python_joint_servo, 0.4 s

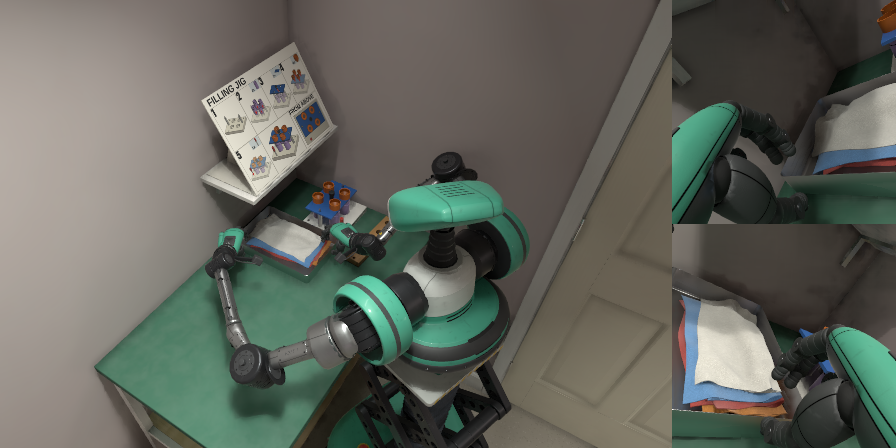R joints 98 29 -117 124 12 -85 119, 484 -15 89, 44 8 -89, 90 -7 44, 35, tips 15 22 124, 24 71 126, 7 72 126, -10 40 66, -21 40 59. L joints 44 49 -34 86 93 -37 -36, 637 220 104, 34 -34 -87, -70 53 -48, 35, tips 15 -21 124, 24 -71 126, 6 -72 125, -10 -40 66, -22 -39 59. Torso joints 239. Base. Camera -397 657 1273, 56 -44 -70, -61 -79 1
right.servo_j([1.708, 0.514, -2.035, 2.166, 0.201, -1.489, 2.071])
right.gripper.move(0.035)
right.move_thumb(0.015, 0.022, 0.124)
right.move_index(0.024, 0.071, 0.126)
right.move_middle(0.007, 0.072, 0.126)
right.move_ring(-0.010, 0.040, 0.066)
right.move_little(-0.021, 0.040, 0.059)
left.servo_j([0.761, 0.861, -0.599, 1.494, 1.621, -0.647, -0.620])
left.gripper.move(0.035)
left.move_thumb(0.015, -0.021, 0.124)
left.move_index(0.024, -0.071, 0.126)
left.move_middle(0.006, -0.072, 0.125)
left.move_ring(-0.010, -0.040, 0.066)
left.move_little(-0.022, -0.039, 0.059)
torso.move(0.239)
base.move(0.000, 0.000, 0.000)

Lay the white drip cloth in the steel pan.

right.servo_j([1.707, 0.513, -2.036, 2.166, 0.201, -1.490, 2.072])
right.move_thumb(0.015, 0.021, 0.125)
left.servo_j([0.552, 1.139, -0.518, 1.763, 1.619, -0.516, -0.440])
left.move_thumb(0.015, -0.022, 0.125)
left.move_index(0.023, -0.071, 0.125)
left.move_middle(0.006, -0.072, 0.126)
left.move_ring(-0.010, -0.041, 0.066)
left.move_little(-0.021, -0.040, 0.059)
